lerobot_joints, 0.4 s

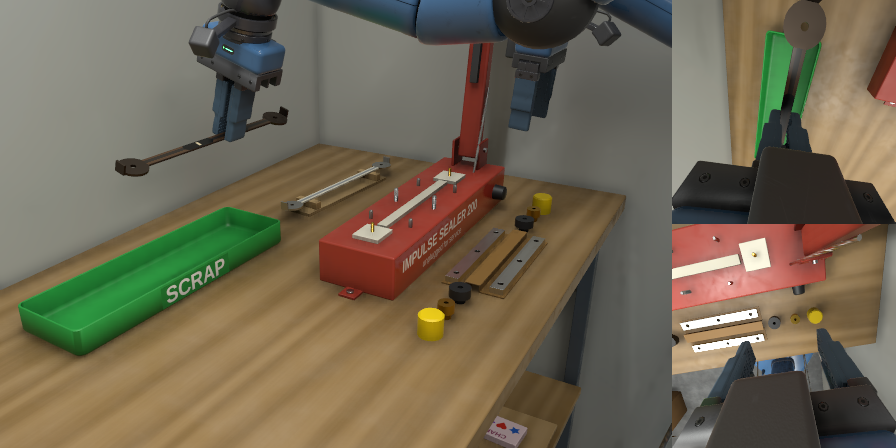R joints -19 1 116 -2 -112 17, 423 -103 172, 8 0 -100, 2 -100 0, 75. L joints 2 35 68 1 -87 -94, 701 237 195, 29 -1 -96, -96 3 -29, 11. Torso joints 801. Camera 122 881 428, 50 -77 -40, -84 -54 -1
{"right_j1.pos": -19.2, "right_j2.pos": 0.9, "right_j3.pos": 116.2, "right_j4.pos": -1.7, "right_j5.pos": -112.4, "right_j6.pos": 17.4, "right_grip.pos": 80, "left_j1.pos": 2.4, "left_j2.pos": 35.2, "left_j3.pos": 68.5, "left_j4.pos": 1.1, "left_j5.pos": -86.9, "left_j6.pos": -93.8, "left_grip.pos": 11, "t1.pos": 801.4}

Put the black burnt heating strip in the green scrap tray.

{"right_j1.pos": -19.2, "right_j2.pos": 1.0, "right_j3.pos": 116.1, "right_j4.pos": -1.7, "right_j5.pos": -112.4, "right_j6.pos": 17.4, "right_grip.pos": 80, "left_j1.pos": 3.9, "left_j2.pos": 35.7, "left_j3.pos": 66.6, "left_j4.pos": 1.8, "left_j5.pos": -82.9, "left_j6.pos": -95.5, "left_grip.pos": 0, "t1.pos": 801.4}
